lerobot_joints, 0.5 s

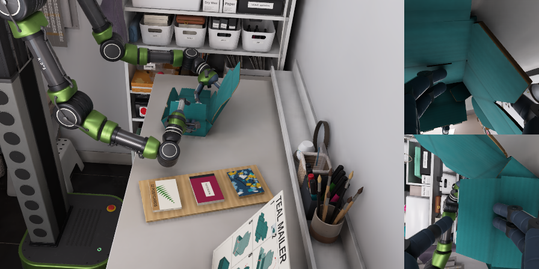R joints 10 11 65 117 -98 64, 560 -69 107, 30 94 -19, 15 -24 -96, 57, tips 0 -35 139, 12 39 146, -12 38 146. L joints 12 15 70 74 -52 151, 643 133 35, 15 -81 -57, 97 0 25, 73, tips 0 46 145, 12 -43 146, -12 -45 147. Torso joints 747. Base. Camera 608 -1318 923, 0 81 -59, 100 3 5
{"right_j1.pos": 9.9, "right_j2.pos": 10.7, "right_j3.pos": 64.9, "right_j4.pos": 117.1, "right_j5.pos": -97.7, "right_j6.pos": 63.8, "right_grip.pos": 45, "right_thumb_x.pos": 0.0, "right_thumb_y.pos": -35.3, "right_thumb_z.pos": 139.5, "right_index_x.pos": 11.5, "right_index_y.pos": 39.2, "right_index_z.pos": 146.1, "right_middle_x.pos": -11.5, "right_middle_y.pos": 38.4, "right_middle_z.pos": 146.2, "left_j1.pos": 11.5, "left_j2.pos": 14.9, "left_j3.pos": 70.0, "left_j4.pos": 74.1, "left_j5.pos": -51.9, "left_j6.pos": 150.6, "left_grip.pos": 58, "left_thumb_x.pos": 0.0, "left_thumb_y.pos": 46.3, "left_thumb_z.pos": 145.5, "left_index_x.pos": 11.5, "left_index_y.pos": -43.5, "left_index_z.pos": 145.9, "left_middle_x.pos": -11.5, "left_middle_y.pos": -44.8, "left_middle_z.pos": 146.9, "t1.pos": 746.8, "forward.pos": 0.0, "left.pos": 0.0, "turn_left.pos": 0.0}

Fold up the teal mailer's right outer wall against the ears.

{"right_j1.pos": 10.7, "right_j2.pos": 8.2, "right_j3.pos": 70.4, "right_j4.pos": 109.7, "right_j5.pos": -92.5, "right_j6.pos": 65.3, "right_grip.pos": 42, "right_thumb_x.pos": 0.0, "right_thumb_y.pos": -33.0, "right_thumb_z.pos": 137.3, "right_index_x.pos": 11.5, "right_index_y.pos": 37.2, "right_index_z.pos": 144.6, "right_middle_x.pos": -11.5, "right_middle_y.pos": 37.6, "right_middle_z.pos": 146.7, "left_j1.pos": 11.3, "left_j2.pos": 14.1, "left_j3.pos": 69.0, "left_j4.pos": 75.4, "left_j5.pos": -51.4, "left_j6.pos": 147.4, "left_grip.pos": 73, "left_thumb_x.pos": 0.0, "left_thumb_y.pos": 45.5, "left_thumb_z.pos": 146.0, "left_index_x.pos": 11.5, "left_index_y.pos": -81.3, "left_index_z.pos": 139.1, "left_middle_x.pos": -11.5, "left_middle_y.pos": -44.7, "left_middle_z.pos": 147.0, "t1.pos": 745.7, "forward.pos": 0.0, "left.pos": -0.1, "turn_left.pos": 0.0}
